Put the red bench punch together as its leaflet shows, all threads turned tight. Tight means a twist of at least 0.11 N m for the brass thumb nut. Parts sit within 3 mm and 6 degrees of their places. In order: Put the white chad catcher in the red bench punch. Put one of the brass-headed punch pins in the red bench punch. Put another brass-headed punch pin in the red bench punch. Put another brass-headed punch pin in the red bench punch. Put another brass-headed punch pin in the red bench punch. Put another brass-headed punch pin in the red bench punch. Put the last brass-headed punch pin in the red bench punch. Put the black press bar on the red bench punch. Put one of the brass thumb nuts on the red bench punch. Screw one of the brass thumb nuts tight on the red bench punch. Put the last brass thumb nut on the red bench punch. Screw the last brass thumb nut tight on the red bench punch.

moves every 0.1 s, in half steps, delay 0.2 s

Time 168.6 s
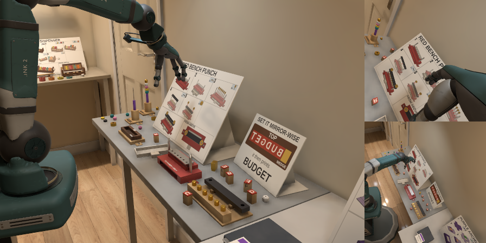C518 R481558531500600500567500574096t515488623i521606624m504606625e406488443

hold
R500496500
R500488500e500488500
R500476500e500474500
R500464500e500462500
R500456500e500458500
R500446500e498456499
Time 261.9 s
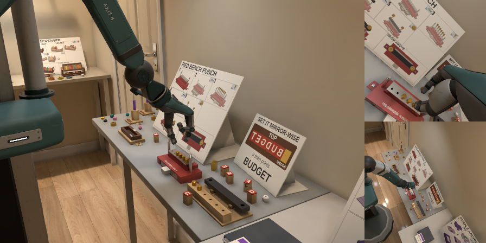C518 R490590479500600500592500540011t516528625i516566625m506544572e423462446

R534508387500524500500
R532524393498524499500
R527548410498520499500
R521568431500514500500
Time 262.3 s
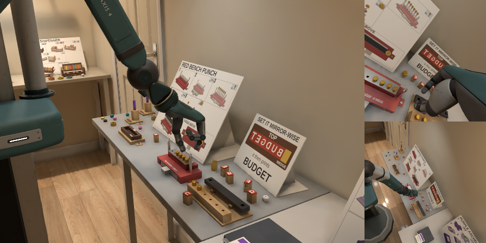C518 R496589458500600501597500523011t515528625i516566625m506544574e425461437

R512566458498508499500
R505550476
R501526490
hold
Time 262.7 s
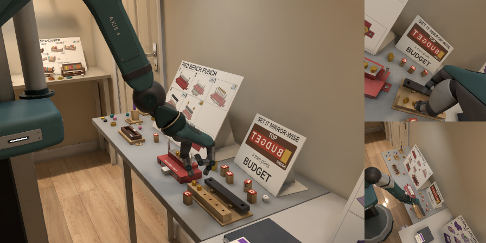C518 R501601444500600500599500512011t515528625i516566625m506544574e434469432

hold
hold
R500508500
R500516500
R500520500
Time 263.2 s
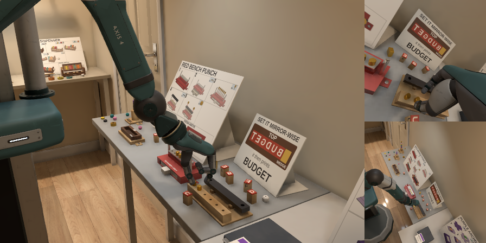C518 R501604443500600500599500512011t515528625i516565625m506544574e436471431

R500516500
R500510500
hold
hold
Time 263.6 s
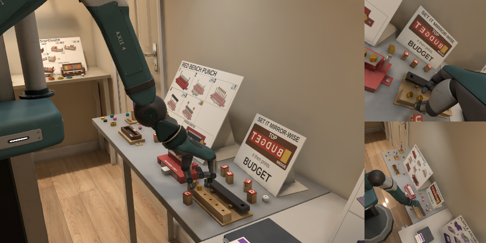C518 R501607443500600500599500512011t515528625i516566625m506544574e438474432

Rt500506500i500495500
hold
Rt500506500i500495500
Rt499506500i500494500
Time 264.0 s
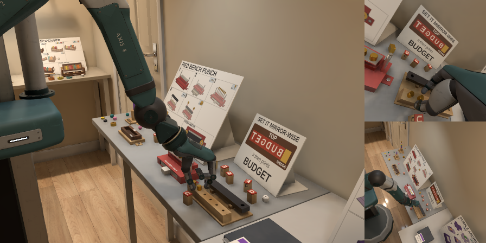C518 R501608443500600500599500512008t516531625i516563626m506544574e438474432

Rt499506500i500495500
Rt500500499i501494500
Rt501505498i501496498
Rt501509497i501493497m500500498
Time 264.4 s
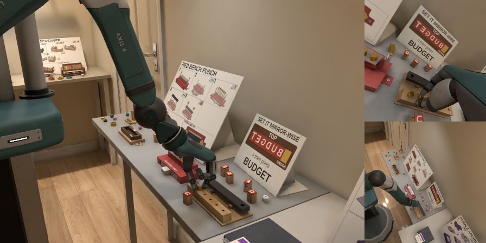C518 R501608443500600500599500512001t515535625i516559626m506544574e438474432

Rt501514496i501490496m500500497
Rt501513496
Rm500500497
Rt501512496m500500497
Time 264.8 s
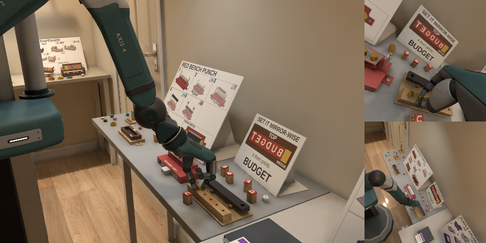C518 R501608443500600500599500512000t515536625i516558625m506544572e438474432

Rm500500497
hold
Rm500500497
R500496500
R500482500
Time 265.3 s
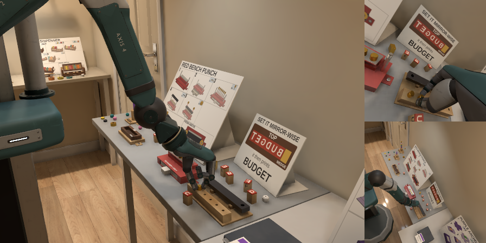C518 R501608443500600500599500512000t515536625i516557625m506544568e438474432

R498468499m500500497
R498454501
R496446507
R491438533500494500500m500501498
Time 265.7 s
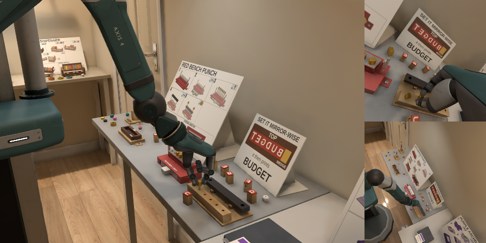C518 R501603443500600500599500512000t515536624i516558626m506544565e436472431

R481440559500486500500
R473456582499482502500
R469474597499478502500
R467488605500476500500
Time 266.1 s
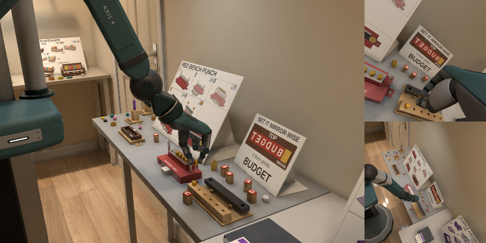C518 R498592451501600500598499518000t515536624i516558626m506545563e428464433

R463496608500476500500
R463502610502476501500
R463506608502476501500
R468512601500478500500
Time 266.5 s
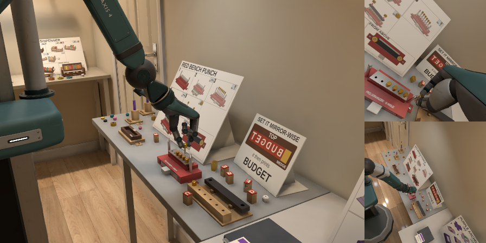C518 R492589471500600500594500535000t515536624i516558626m506545563e423461441

R472518586500482500500
R481526555502488501500
R491530526
R495520509
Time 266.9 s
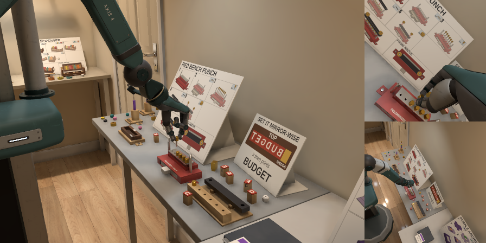C518 R486592490500600500588500548000t515536624i516558626m506545563e422463450

hold
R498500501
hold
R500502500
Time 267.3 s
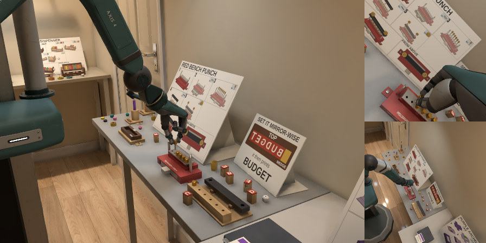C518 R485596491500600500587500549000t515536624i516558626m506545563e424466453

R500506500
R498510499
R498512499
R500512500
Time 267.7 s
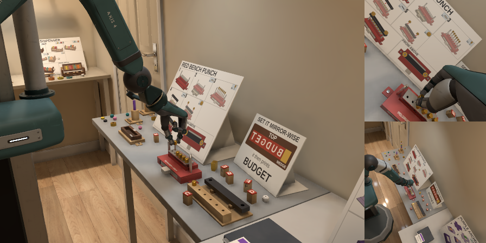C518 R485597492500600500587500549000t515536624i516558626m506545563e424467453

R500512500
R500512500
hold
R500502500
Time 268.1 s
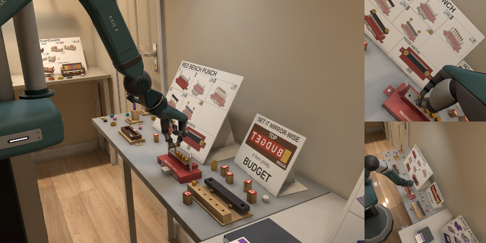C518 R485599492500600500587500549000t515536624i516558626m506545563e426468454

hold
hold
R498508499
R498514499
R500518500
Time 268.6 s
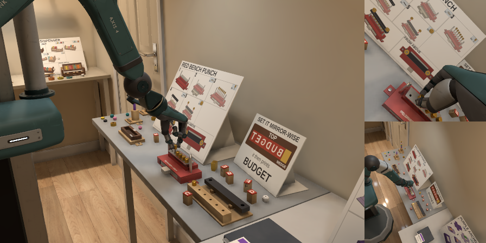C518 R485600492500600500587500549000t515536624i516558626m506545563e426469454

R500514500t501508497i501492497
R500508500t500503499i500497499
R500502500t500499500i500501500
Rt500497500i500503500
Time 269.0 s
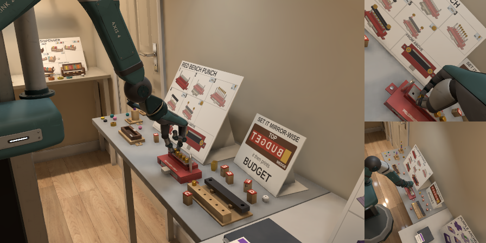C518 R485603492500600500587500549001t515536624i516558626m506545563e428471455

Rt500495500i499505500
Rt500493500i499507500m500498504
Rt500495500m500499504
Rt500498500m500499507
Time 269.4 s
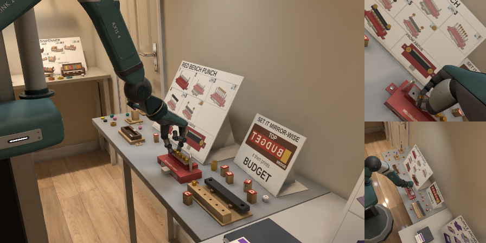C518 R485603492500600500587500549006t515532624i515561625m506545563e428471456

R501498498i500501500m500500504
R501482498i500499500m500500502
R501464496m500500502
R505444481500504500500m500500502
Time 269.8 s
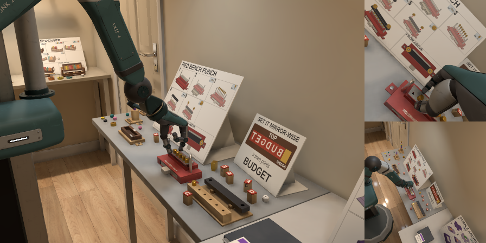C518 R485603492500600500587500549011t515529624i515566626m506544569e428471455

R511436460500508500500
R519446431500514500500m500500502
R527464410500520500500m500500502
R533482397500524500500m500500502
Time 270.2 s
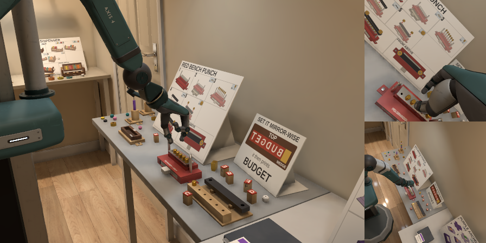C518 R487592486501600500589499545011t515529624i515565626m507544571e423464451

R535496391499524502500m500500502
R533510391499524502500
R532524395500524500500
R527550412498520499500
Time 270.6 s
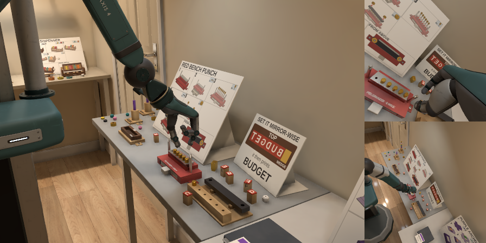C518 R493589466500600500596500530010t515529624i515565626m507543573e423460441

R520568435498514499500
R511566460
R506548479
R501524490
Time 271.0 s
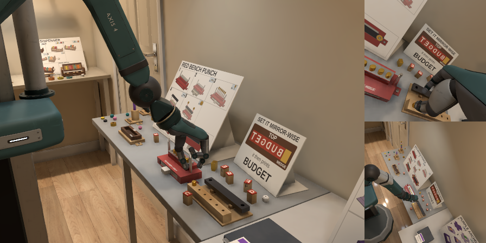C518 R498599451499600500598500517010t515529624i515565626m507543574e431466435

R499508496
hold
R500500500
R500502500
R500508500500502500500
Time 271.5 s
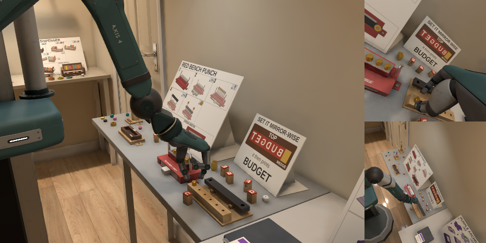C518 R498604449500600500599500517010t515529624i515565626m507543574e435471434

R500516500
R500518500
R500516500500500500500
R500510500
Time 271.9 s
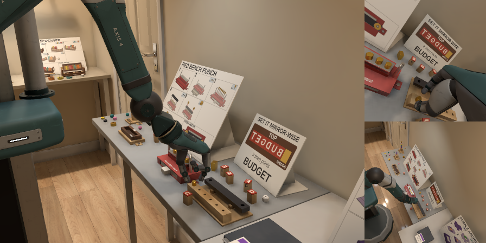C518 R498606449500600500599500516010t515529624i515565626m507543574e436472435

hold
hold
Rt500505500i501494500
hold
Rt500505500i501494500
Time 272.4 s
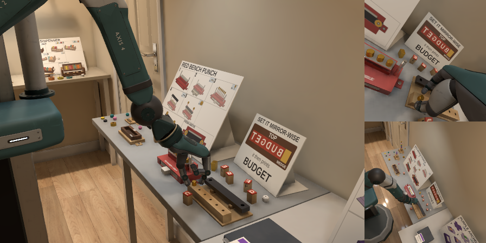C518 R498608449500600500599500516010t515529624i515565626m507543574e437474435

Rt500505500i500494500
Rt500505500i500494500
Rt500501499i500497499
Rt500504498i501494497
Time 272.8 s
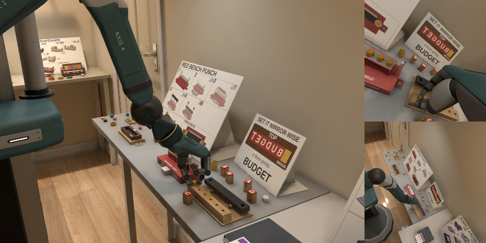C518 R498608449500600500599500517002t515534625i516559626m507543574e437474435

Rt501509497i502491496m500500497
Rt501512496i502490496
Rm500500497
Rm500500497
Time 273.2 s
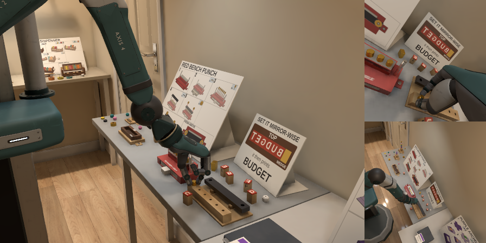C518 R498608449500600500599500517001t515534624i516557625m507543573e437474435

Rt501510497m500500497
Rm500500497
R500496500
R500484500m500500497
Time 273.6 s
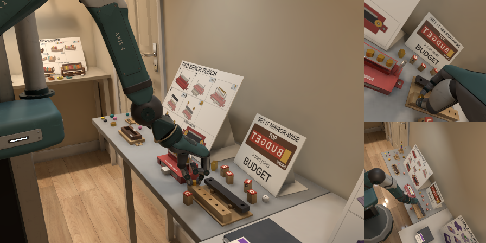C518 R498608449500600500599500517000t515536624i516557625m507544569e437474435

R498468499
R498454501
R496446507500498500500m500500497
R490440528500494500500
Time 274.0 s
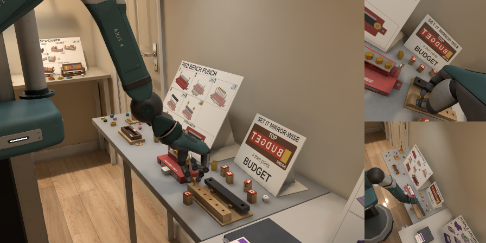C518 R498605449500600500599500517000t515535624i516557625m507544566e436471434

R483440553500488500500
R474454578500482500500m500501499
R469472595500478500500
R467488603500476500500
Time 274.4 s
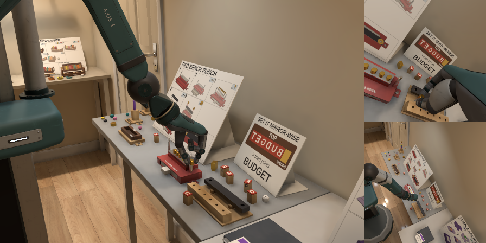C518 R496593454500600500598500521000t515535624i516557625m507544563e427463436

R466496607500476500500
R465502609500476500500
R466506607500476500500
R469512597502480501500
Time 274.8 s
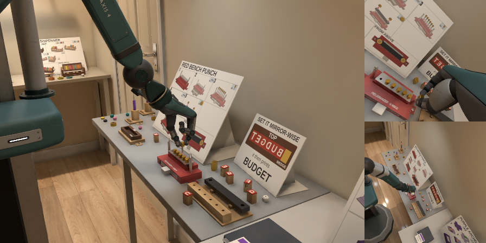C518 R490589474501600500593499537000t515535624i516557625m507545563e422461443

R474520580502484501500
R482528551500490500500
R489530524
R495520509
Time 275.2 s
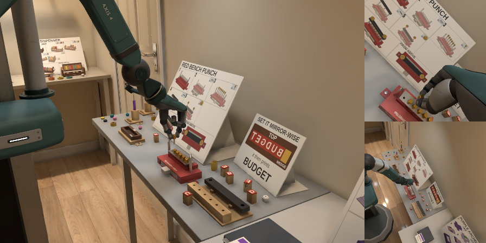C518 R484592493500600500587500550000t515535624i516557625m507545563e422464452

R499506504500500500500
hold
hold
R498504501
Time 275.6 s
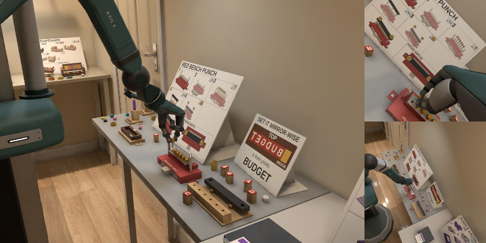C518 R483596496500600500586500552000t515535624i516557625m507545563e423467455

R496510501
R498514499
R500512500
R500512500
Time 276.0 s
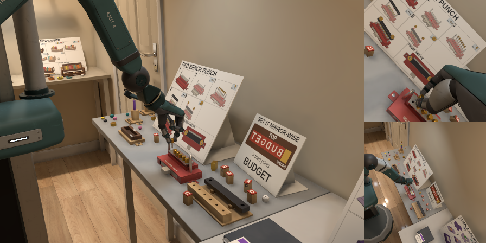C518 R483597496500600500585500552000t515535624i516557625m507545563e424467456

R498510499
R498506499t502510497
hold
R500500500
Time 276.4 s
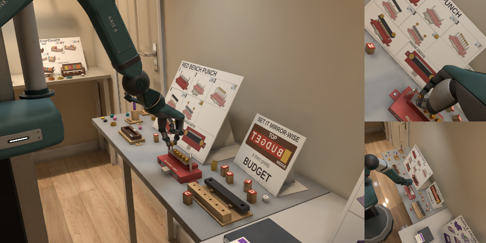C518 R483599496500600500585500552000t515535624i516557625m507545563e425469456

hold
R500500500
R500508500
R500514500
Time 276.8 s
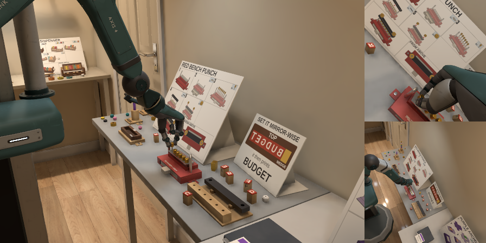C518 R483600496500600500585500552000t515535624i516557625m507545563e425469456

R500516500
R498514499t501507498i501492498
R498510499t500502499i500497499
Rt500499500i500501500
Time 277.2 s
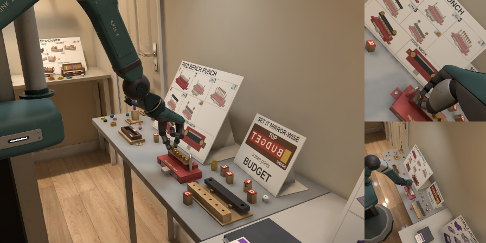C518 R483602496500600500585500552000t515535624i516557625m507545563e426470457

Rt500497500i500503500
Rt500495500i500505500
Rt500494500i499507500m500499505
Rt500497500m500499504
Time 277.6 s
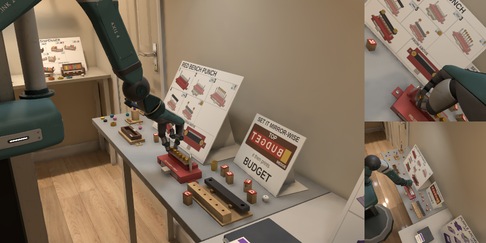C518 R482603496500600500585500552004t515533624i516559626m507545563e427471458

Ri499503500m499499508
R500496500
R500486500501500498500m500501504
R498472499503500497500m500500502
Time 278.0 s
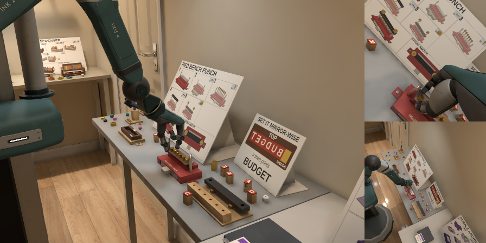C518 R482603496500600500585500552010t515529624i515565626m506543569e427471458

R495464496507500490500m500500502
R491464495511500482500m500500502
R489464495515500477500m500500502
R489462495515500475500
